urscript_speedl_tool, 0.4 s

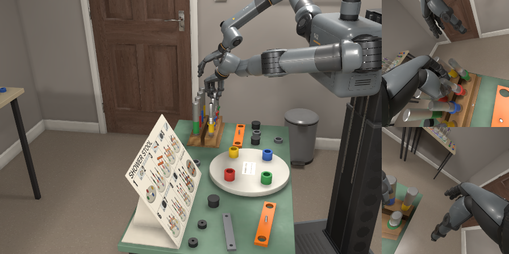R 84 680 1870, 0 100 1, -93 0 36, 96, tips 17 -13 122, 29 106 123, 6 107 125, -18 107 121. L 96 725 1707, 0 100 0, 63 0 -78, 11, tips 16 -32 123, 25 -60 124, 6 -60 124, -13 -40 64. Base. Camera 916, -1 46 89, 100 3 0

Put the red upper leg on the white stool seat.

speedl(in_tool([0.000, 0.000, 0.000, 0.00, 0.00, 0.00]), a=5) # right
rq_move(0) # right
set_thumb([0.000, 0.000, 0.000]) # right
set_index([0.000, 0.000, 0.000]) # right
set_middle([0.000, 0.000, 0.000]) # right
set_ring([0.000, 0.000, 0.000]) # right
speedl(in_tool([-0.002, 0.001, -0.163, 0.00, 0.00, 0.00]), a=5) # left
rq_move(254) # left
set_thumb([-0.004, 0.022, 0.018]) # left
set_index([0.002, -0.012, 0.009]) # left
set_middle([0.000, -0.014, 0.009]) # left
set_ring([0.000, 0.000, -0.010]) # left
set_base([0.000, 0.000, 0.000])
